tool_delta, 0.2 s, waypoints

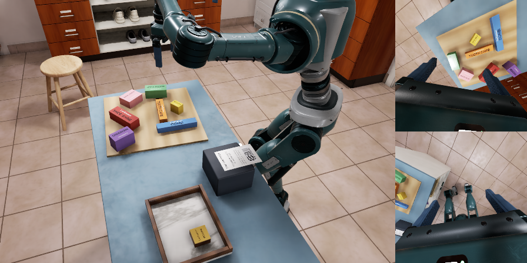R 103 395 1309, 0 100 0, 47 0 88, 110. L -100 500 985, 0 100 0, -35 0 -94, 110. Base. Camera 1560, 1 65 76, 100 -1 0

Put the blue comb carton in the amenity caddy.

R500500500 L523534530500500482467 B500500500
